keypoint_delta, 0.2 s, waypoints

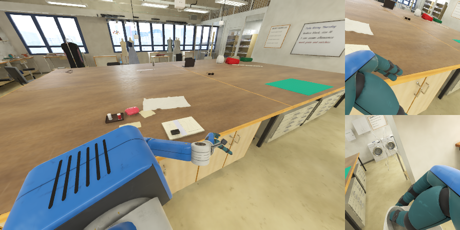R 595 156 100, 20 48 85, 97 0 -23, 0, tips 17 41 124, 17 55 125, 6 45 63. L 262 440 425, 86 50 14, 16 0 -99, 96, tips 15 12 123, 21 -106 124, 4 -106 125. Base. Head 55 32. Camera 1409, 0 53 85, 100 0 0

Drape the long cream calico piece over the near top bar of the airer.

R500500501501500499501500499t500512495i501486495m500500499 L501500501499501499499502499 B628499512
